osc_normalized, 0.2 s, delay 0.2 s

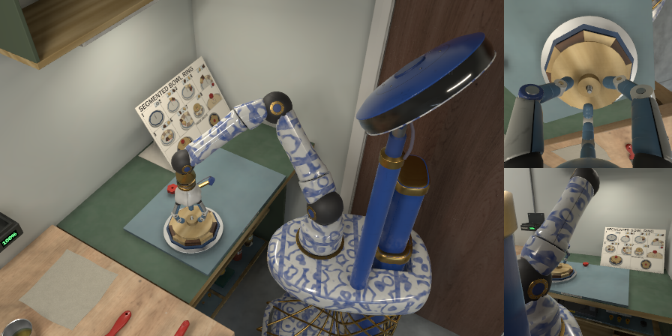R 500 -30 100, 0 0 -100, -20 98 0, 51, tips 0 -33 147, 29 17 147, -29 17 147. Base. Camera 161 1000 1380, 9 -70 -70, -99 -12 -1

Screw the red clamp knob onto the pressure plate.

[0.141, -0.214, 0.005, -0.001, -0.002, 0.131, 0.27, 0.000, 0.000, 0.000, 0.000, 0.000, 0.000, 0.000, 0.000, 0.000, 0.000, 0.000, 0.000]
